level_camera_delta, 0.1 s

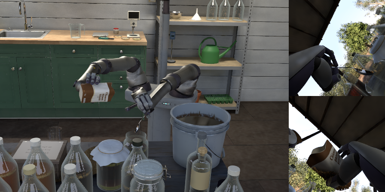R -219 538 1488, 6 11 -99, 15 -98 -10, 78, tips 18 1 137, 27 97 139, 5 93 138, -16 96 134. L 33 598 1361, 38 40 -83, 26 82 51, 0, tips 18 -41 112, 24 -58 113, 6 -37 100, -11 -28 77. Camera 856, 1 35 94, 100 -3 0

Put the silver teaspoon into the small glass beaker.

R500500500500500500484t499517500i500496500m500492499r500499500 L492496498501504488500t500500499i500501499m500499502r500500501
